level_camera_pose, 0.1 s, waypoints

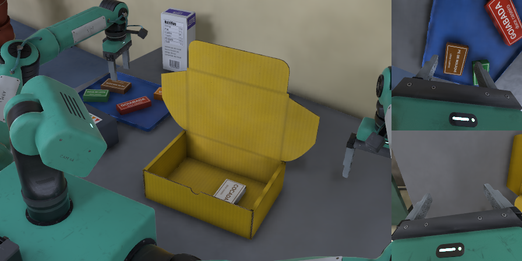R 359 622 722, 0 100 0, -87 0 49, 110. L -253 761 1441, 1 100 0, -36 1 -93, 77. Base. Camera 838, 0 57 82, 100 0 0
R590655431500600500413500549110 L437690610501600500464501407077 B500500500

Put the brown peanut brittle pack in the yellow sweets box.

L437697610501600501464501407077
